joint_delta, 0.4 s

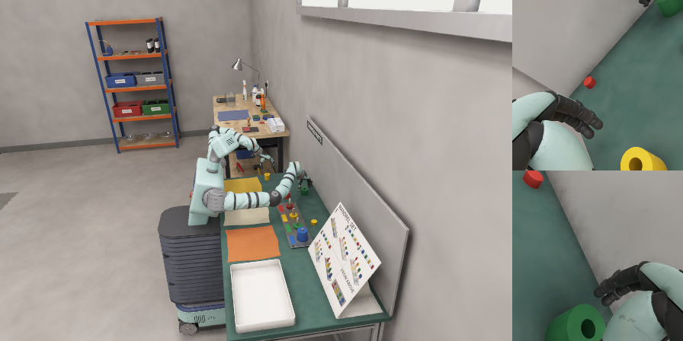R joints 97 14 -50 59 73 -85 56, 667 102 46, 0 -1 -100, 88 47 0, 68, tips 13 -2 104, 18 80 105, 4 79 105. L joints 70 119 -51 135 96 -59 68, 462 347 96, 0 0 -100, -100 0 0, 60, tips 13 -3 105, 18 -75 105, 3 -75 105. Torso joints 124. Base. Camera 189 -1733 1131, 8 89 -45, 99 -12 -4

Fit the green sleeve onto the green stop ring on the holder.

R483498494502481520496501t500500500i500500500m500500500 L500500500500500501499501t500501500i500500500m500500500 B500500500
